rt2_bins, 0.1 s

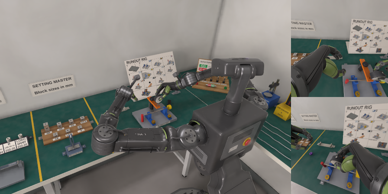R 464 68 171, -2 66 -75, 100 -1 -3, 15, tips 15 31 125, 24 60 126, 6 61 125, -10 43 56, -22 42 51. L 497 230 204, 17 -62 -76, -97 -26 -1, 43, tips 15 -18 124, 24 -75 125, 6 -76 125, -10 -40 66, -21 -39 59. Base. Camera -389 654 882, 71 -41 -57, -49 -87 2

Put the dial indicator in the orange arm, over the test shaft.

0 127 128 128 128 128 128 255 128 128 128 128 128 128 128 128 128 128 128 128 128 128 128 128 128 128 128 128 128 139 128 128 128 128 128 128 128 128 128 128 128 128 128 128 128 128 128 128
